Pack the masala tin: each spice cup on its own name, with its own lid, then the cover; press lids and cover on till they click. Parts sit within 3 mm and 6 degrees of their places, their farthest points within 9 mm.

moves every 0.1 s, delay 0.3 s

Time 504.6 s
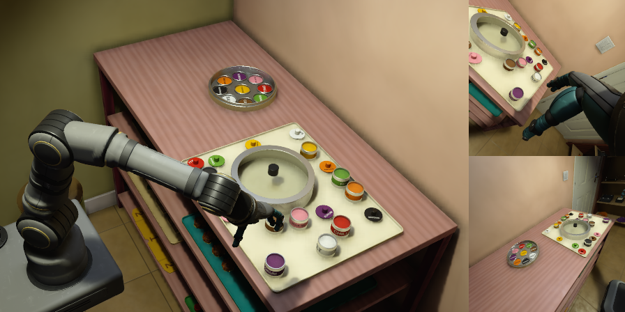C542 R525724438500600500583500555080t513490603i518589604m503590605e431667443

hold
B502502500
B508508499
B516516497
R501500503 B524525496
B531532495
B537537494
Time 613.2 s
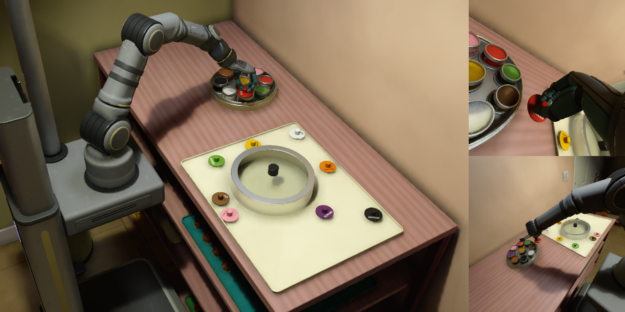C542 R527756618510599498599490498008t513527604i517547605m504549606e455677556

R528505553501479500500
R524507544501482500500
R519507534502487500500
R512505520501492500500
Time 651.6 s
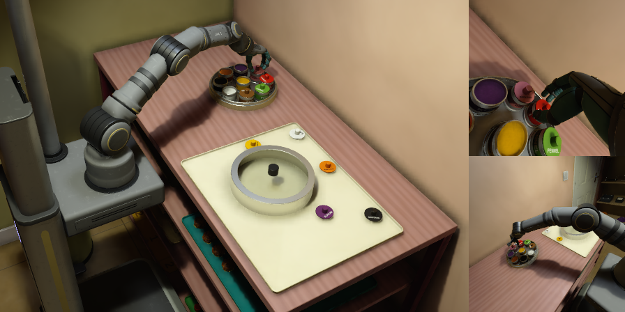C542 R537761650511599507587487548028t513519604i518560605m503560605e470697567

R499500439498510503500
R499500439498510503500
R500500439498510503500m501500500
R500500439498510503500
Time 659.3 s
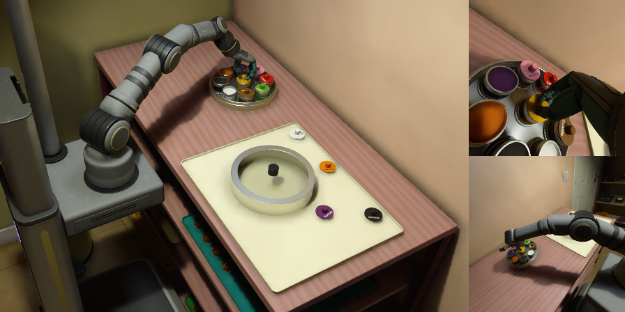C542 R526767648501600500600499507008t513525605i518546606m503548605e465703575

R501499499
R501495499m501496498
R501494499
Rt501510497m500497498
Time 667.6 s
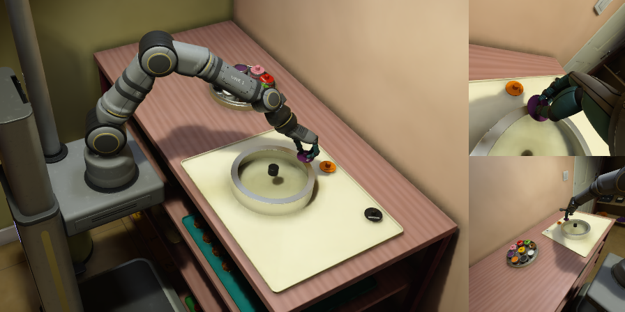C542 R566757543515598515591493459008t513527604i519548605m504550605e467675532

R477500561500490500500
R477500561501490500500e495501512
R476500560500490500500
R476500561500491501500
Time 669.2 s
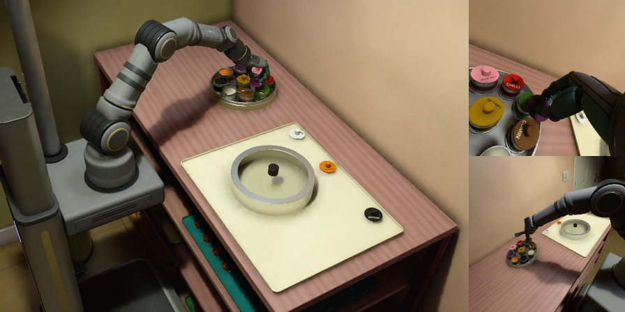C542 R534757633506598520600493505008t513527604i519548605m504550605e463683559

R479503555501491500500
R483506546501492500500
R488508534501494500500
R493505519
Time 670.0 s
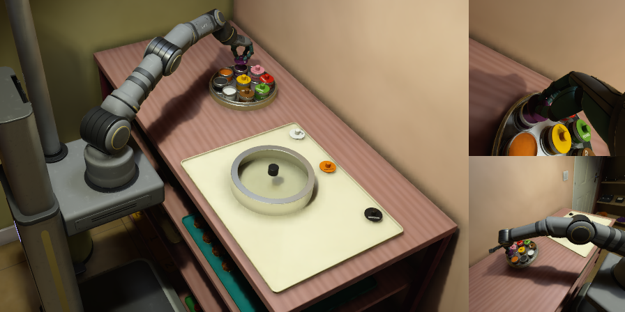C542 R522760667502598521597494523008t513527604i519548605m504550605e465706577

hold
hold
hold
R501499498
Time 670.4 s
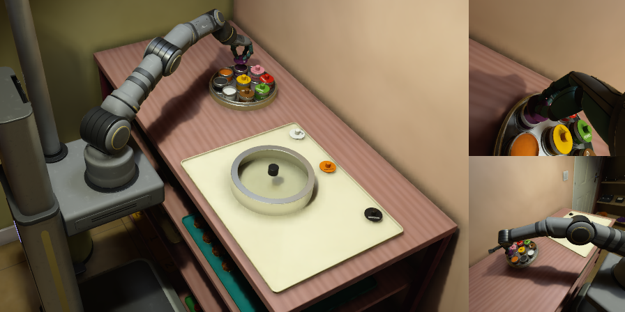C542 R522760667502598521597493523008t514527604i519548606m504549605e464706577

hold
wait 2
R502506499
R502513500
R502516500
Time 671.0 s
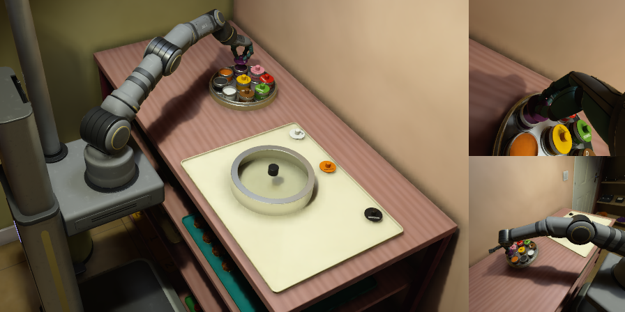C542 R523760667502598521597493523008t514527604i519548606m504549605e465706577

R501514499
R500512499
R500512499
R500513499
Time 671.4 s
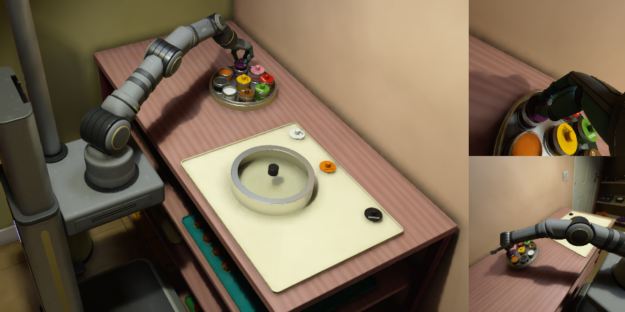C542 R523764667502598521597493523008t514527604i519548606m504549605e465707577

R501514499
R501515499499500500500
Rt500512496i499493497m500497499
R501508500
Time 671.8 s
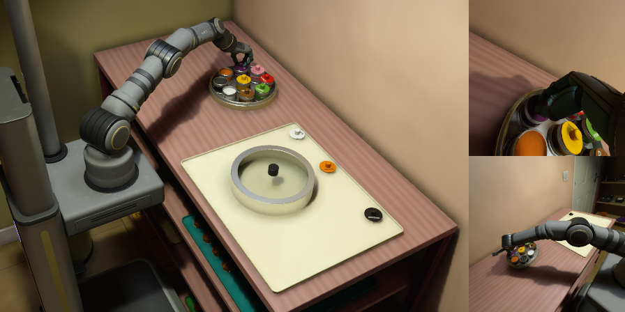C542 R523767667502597522597493523008t514527604i519548606m504549605e465708578

R501503499
R501498499
R501494499
hold
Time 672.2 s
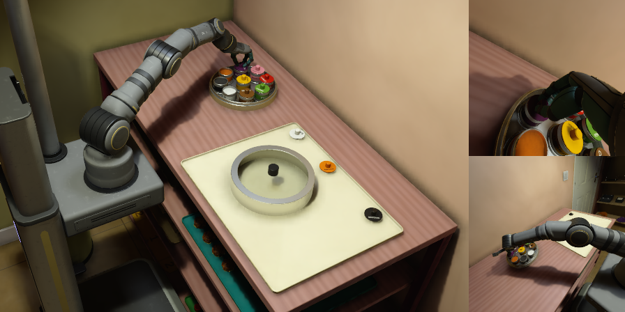C542 R523767667502598522597493523008t514528604i519548606m504549604e465709578

hold
R500497499
hold
hold
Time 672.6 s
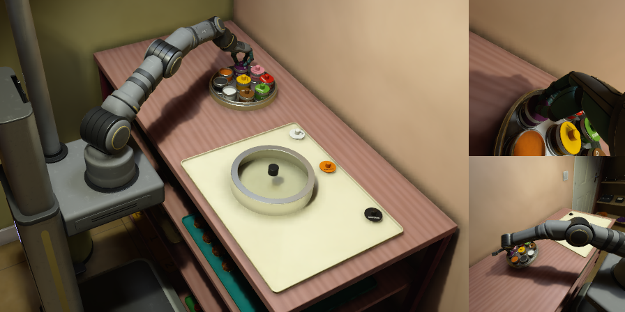C542 R523766667502598521597493523008t513528604i519548605m504550605e465708578

hold
R501501499
R501503499t501508498i499494498m500497499
R501504499t500503499i500498499m500499499
R500503499t500499500i500501500m500501500
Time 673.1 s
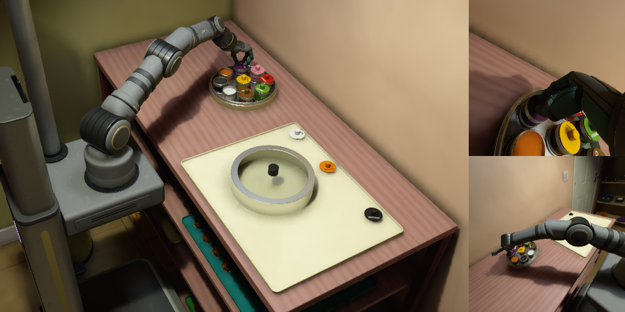C542 R523766667502598521597493523008t513528604i519548605m504550605e465708578

Rt500499500i500501500m500502500
R501499499t500498500i500502500m500502500
R503492496t500498500i500502500m500503500
R506484491499501500500t500494500i500507500m500506500
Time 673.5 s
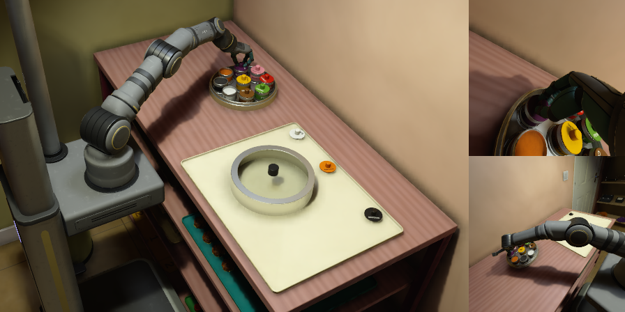C542 R523767667502598521597493523011t513526604i519549606m503550605e465708578

R514481478498503500500t500492500i500509500m500507501
R522485464497505500500t500494500i499507500
R529491454496506500500t500498500m500503500
R531495449496507501500
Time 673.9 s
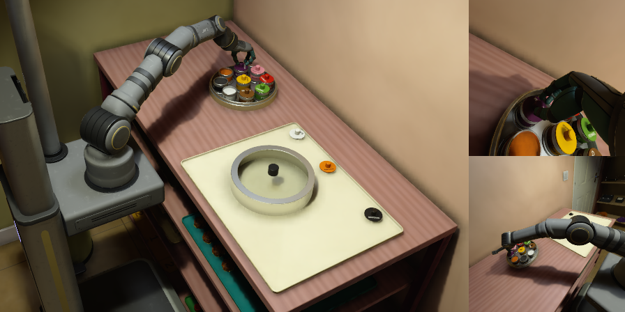C542 R524764665502598521597493522020t513522604i519554606m503555605e465707577

R532497448496507501500
R532498448496507501500e511483476
R532499449496507501500e511486477
R532499449496507501500
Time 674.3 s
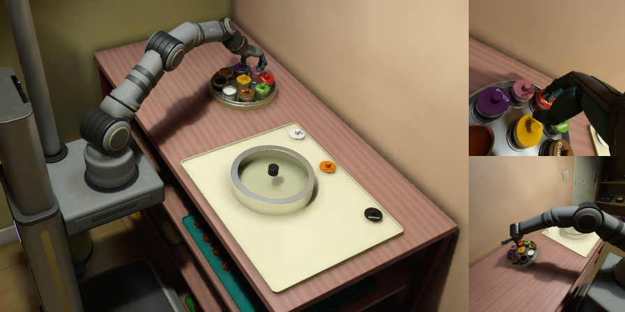C542 R534761648503599516599494515028t513519604i518559606m503559605e467697570

R533499448495507501500
R533499448495507501500
R533500448495507501500
R532501449496506501500
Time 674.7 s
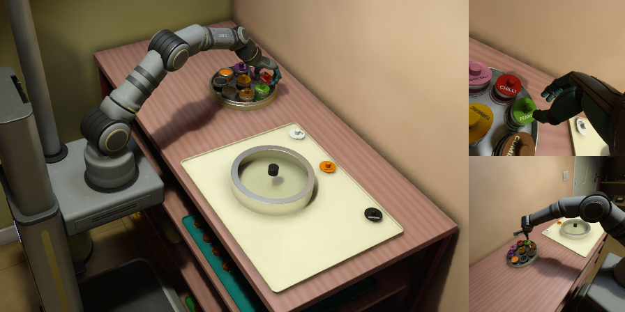C542 R544760629503599511600496507028t513519604i518560606m503559605e470691561

R532504449496506501500
R532507449496506501500
R530512452496507501500
R528517456496506501500
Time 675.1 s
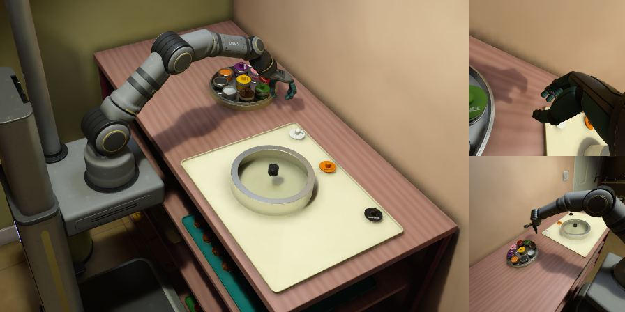C542 R556761610502600505600498499028t513519604i518560606m503559605e473689555

R522519465497505501500
R517518474498504501500
R509512485
hold
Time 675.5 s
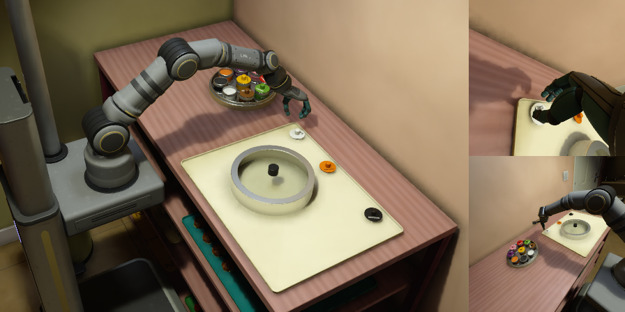C542 R565765593501600500600499491028t513519604i518560606m503559605e478690550

R501501498
hold
hold
hold
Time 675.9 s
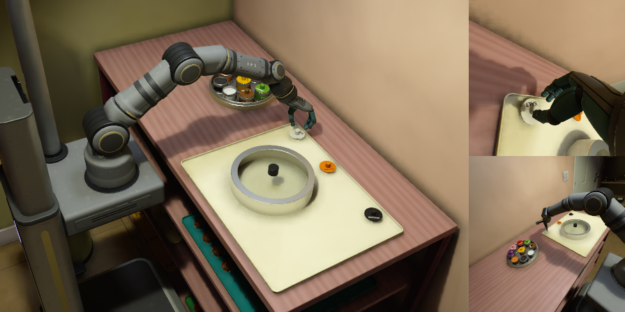C542 R568769588500600499599500489028t513519604i518560606m503559605e480693549

hold
hold
R499500501
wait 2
R500499499
hold
R500501499
R500508498
R500515497t500503500i500496500m500498500e504505499
R500516497t500505500i500494500m500495500
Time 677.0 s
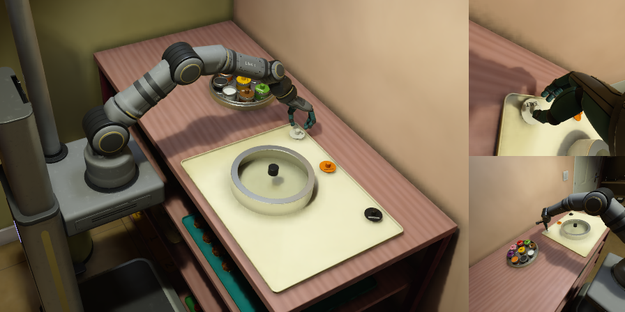C542 R568769588500600499599500489028t513519604i518560606m503559605e480693549

R500513498t500505500i500494499
R500508500t500504500i500493499m500495500
Rt499504500i500494500m500495500
Rm500495500
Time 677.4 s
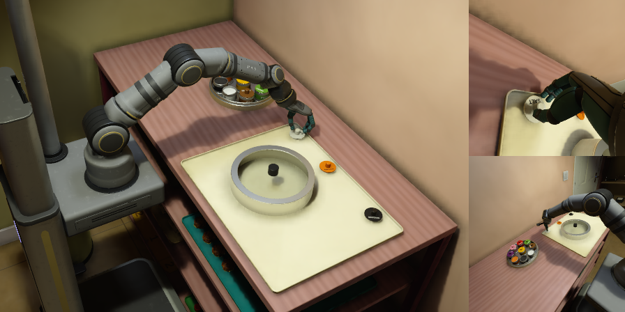C542 R568774587500600499599500488023t513521604i518556606m503557605e481694549

Rt500504500i500496500m500495500
R500500499t500499500i500494500m500495500
Ri500499500m500495500
Rt500505499i500498499m500500499
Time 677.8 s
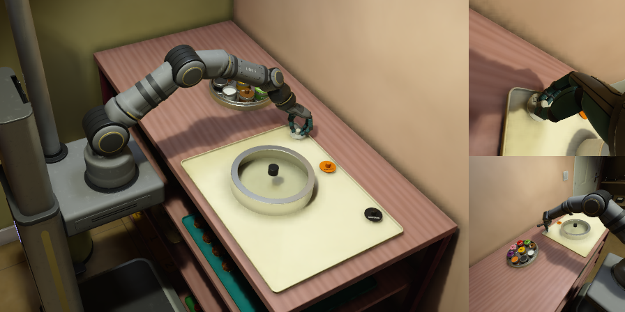C542 R568776587500600499599500489013t513525605i518550606m503551605e482695550

R500499500t501511497i500496498m500500499
R500493500t501515496i499493497m500499498
R499484500t501512496m500497498
R495472503t501511497m500496498
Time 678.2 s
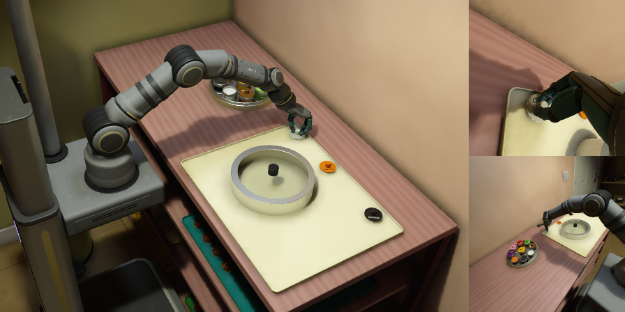C542 R568775587500600499599500489011t513524605i518547606m503548606e482695550

R489464508
R478463517i500492497
R467467525
R459476531
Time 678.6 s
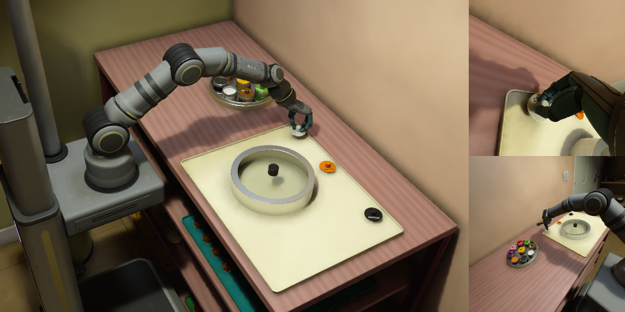C542 R568771587500600499599500489008t513527604i517548605m503549605e480693549

R455484534
R454491535
R453496535
R452498535
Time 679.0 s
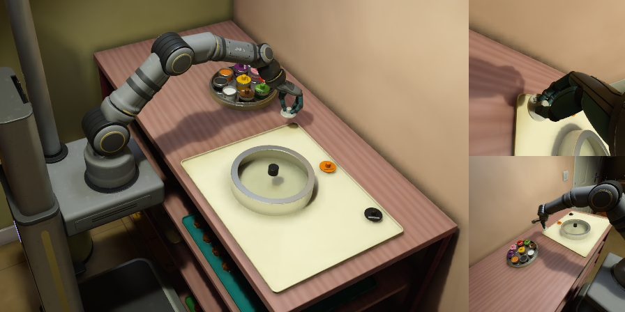C542 R557759596501600499599499489008t513527604i518547605m503549605e473686550

R452500535e486497511
R453501536
R454502535
R455504534
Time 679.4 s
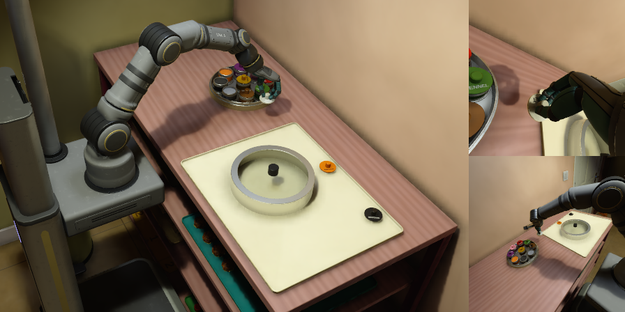C542 R541757609501600499599499488008t513527604i518547605m503549605e465682555

R457505532
R465506527
R473506520
R485504511
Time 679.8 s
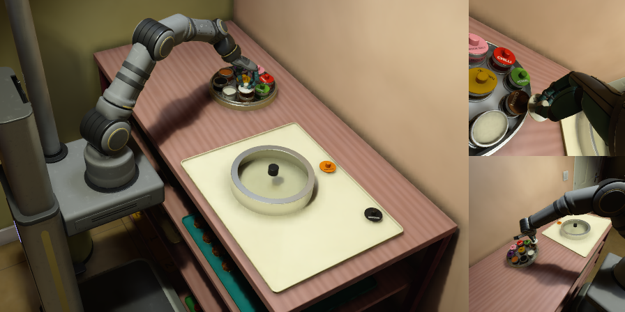C542 R524757623501600499599499488008t513527604i518547605m503549605e461682560

hold
R499500500
hold
hold
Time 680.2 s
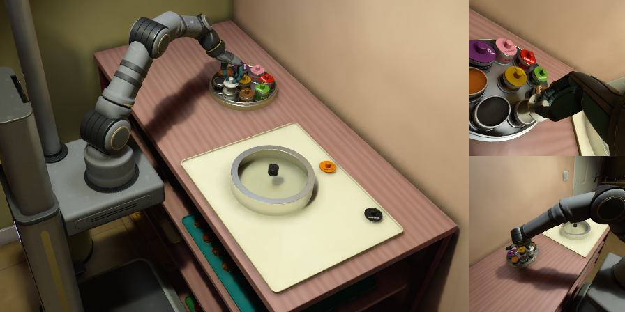C542 R514760631501600499599499488008t513527604i518547605m503549605e458684564

R501507500
R502514501
R501517501
R501514500
R500513499
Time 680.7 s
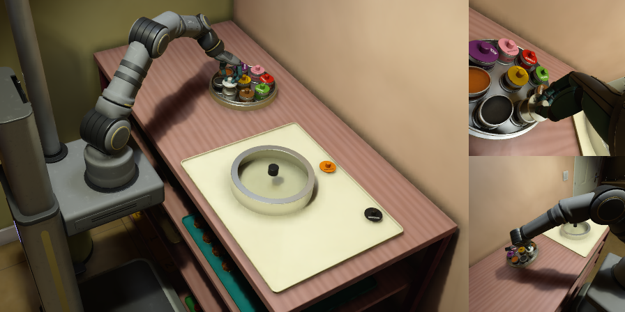C542 R513760632500600499599500488008t513527604i518547605m503549605e458685565

R500512499
R500512499
R501513499
R501514499
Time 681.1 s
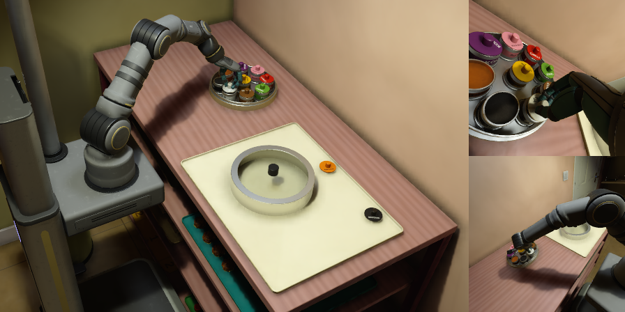C542 R514766632500600499599500489008t513527604i518547605m503549605e459687567

hold
R501508500
R501503500
R501498500
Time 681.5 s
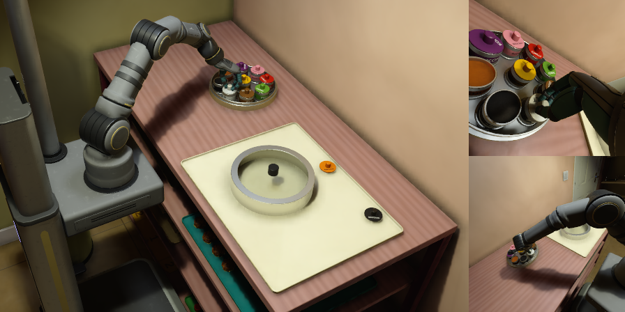C542 R513767632501600500599499489008t512527604i518547605m503549605e459687567

R501494499
hold
R500495499
hold
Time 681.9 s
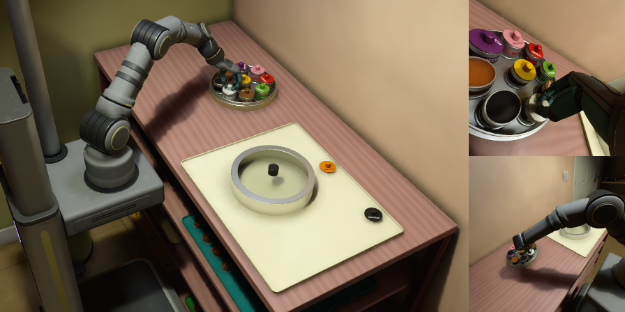C542 R514767632500600500599500489008t512527604i518547605m503549605e459687567

hold
hold
hold
R501499499
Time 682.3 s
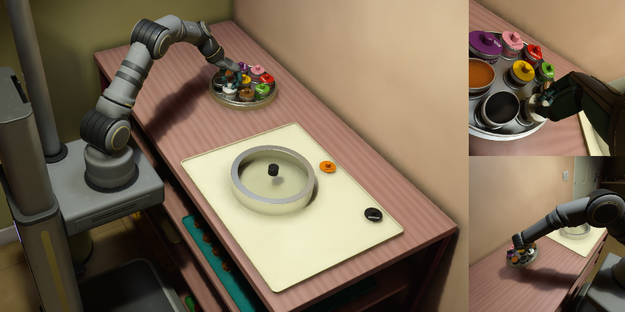C542 R513766632500600499599500489008t513527604i518547605m503549605e458687567

hold
R502499499
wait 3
R500501499
R500503499t501508498i499495498m501497499
R500504499t500503500i500498500m500499500
R501504499t500499500i500501500m500501500
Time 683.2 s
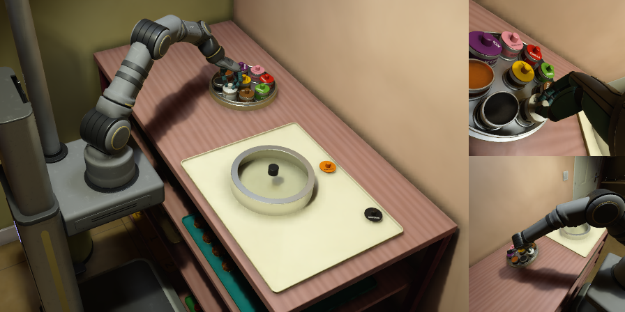C542 R514766632500600499599500488008t513527604i518547605m503549605e459687567

Ri500501500m500501500
R501499499t500498500i500502500m500502500
R503490497t500498500i500502500m500503500
R507480493t500494500i500508500m500506500
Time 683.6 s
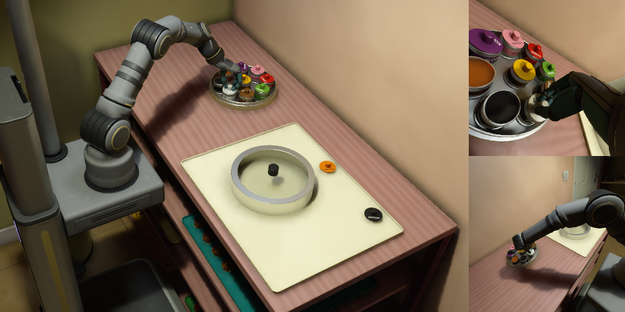C542 R514767632500600499599500489010t512526605i518548606m503549605e459687567

R519479480t500491500i500510500m500508500
R532486466
R543494456t500498500
R546497453t500501500i499502500
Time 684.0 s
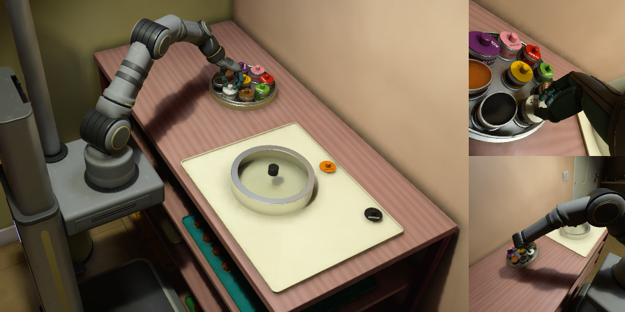C542 R515764631500600499599500488017t512523605i518551605m503553605e459686566

R547499452
R547499452e515495478
R547499452t500501500e516498478
R547500452
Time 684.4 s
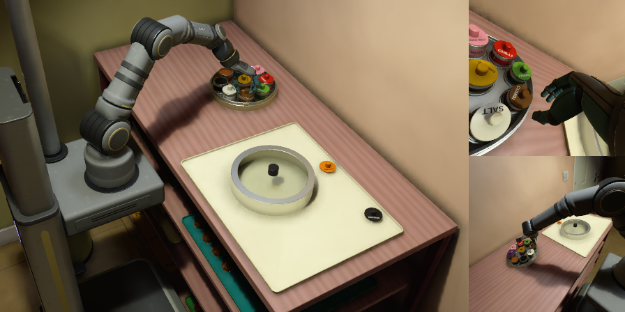C542 R527761617500600499599500489029t512517605i518559606m503559605e461681558

R547500452
R547500452m501501500
R547500452
R547499452
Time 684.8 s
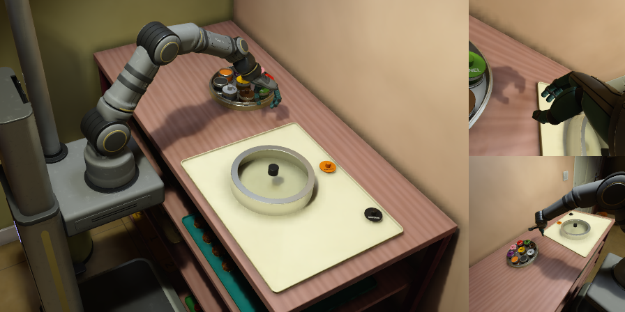C542 R543760599500600499599500489028t513518605i517560606m503559605e466680550

R547499452
R547500452
R547501452
R546503452
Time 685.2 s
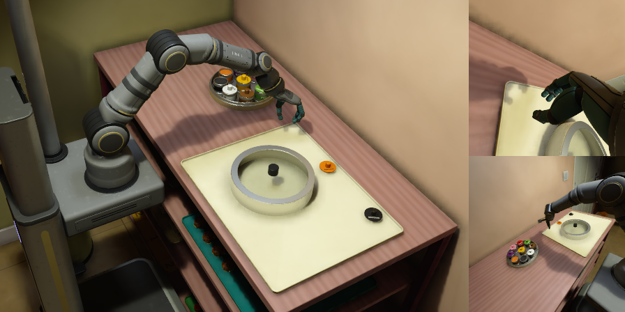C542 R560760582500600499599500489029t513519605i517560606m504560605e472682544

R545508454
R541514458
R531520468
R520522479
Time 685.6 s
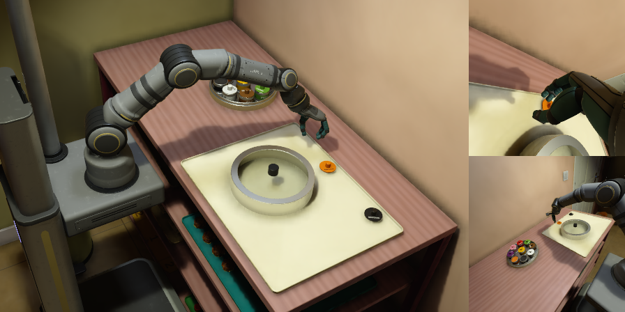C542 R576761564500600499599500489029t513519605i517560606m504560605e481688536

R510516490
hold
hold
R500500500
